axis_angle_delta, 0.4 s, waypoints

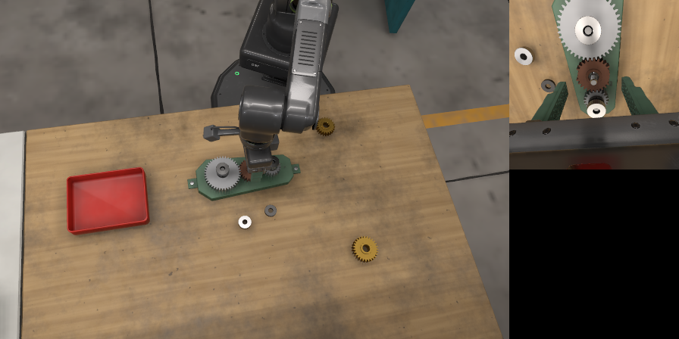R 591 30 88, 0 1 -100, -89 -45 0, 71. Base. Camera 952 85 929, -38 -5 -92, -29 96 7

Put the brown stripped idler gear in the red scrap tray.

position: 0.0 0.0 -4.4
base: 0.0 0.0 0.0
